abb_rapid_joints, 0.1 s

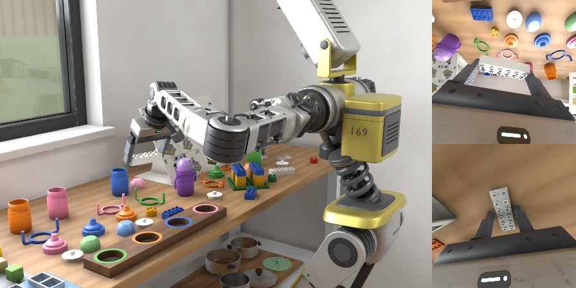R joints 77 40 -87 39 -92 79 13, 565 -426 12, 0 0 -100, -24 -97 0, 45. L joints 125 95 -112 118 -92 73 11, 413 396 202, 48 -12 -87, 25 97 0, 95. Torso joints 375. Base. Camera -529 1320 545, 59 -78 -23, -80 -60 0
T_ROB_R: MoveAbsJ [77.0,40.5,-87.0,39.3,-92.0,78.9,12.7], vmax, fine, tool0;
T_ROB_R: g_MoveTo 45.0;
T_ROB_L: MoveAbsJ [124.8,94.6,-112.0,118.4,-91.6,73.1,10.5], vmax, fine, tool0;
T_ROB_L: g_MoveTo 94.9;
Set_torso [375.4];
Set_base [0.0,0.0,0.0];

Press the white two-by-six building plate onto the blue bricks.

T_ROB_R: MoveAbsJ [77.0,40.2,-87.0,38.7,-92.0,78.9,12.3], vmax, fine, tool0;
T_ROB_R: g_MoveTo 5.0;
T_ROB_L: MoveAbsJ [124.8,94.5,-112.0,118.3,-91.6,73.1,10.6], vmax, fine, tool0;
T_ROB_L: g_MoveTo 84.7;
